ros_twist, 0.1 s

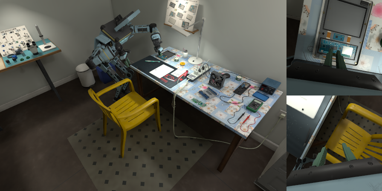R 465 -353 176, 33 13 -94, 36 -93 0, 50. L 581 191 38, 12 32 -94, 93 -36 -1, 12. Base. Camera 1331 -1533 1035, -39 64 -66, 88 47 -6

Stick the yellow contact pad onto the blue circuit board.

right_twist: {linear: {x: 0.000, y: 0.000, z: 0.000}, angular: {x: 0.00, y: 0.00, z: 0.00}}
right_gripper: {position: 0.050}
left_twist: {linear: {x: 0.000, y: 0.001, z: -0.039}, angular: {x: 0.00, y: 0.00, z: 0.04}}
left_gripper: {position: 0.011}
cmd_vel: {linear: {x: 0.000, y: 0.000}, angular: {z: 0.00}}
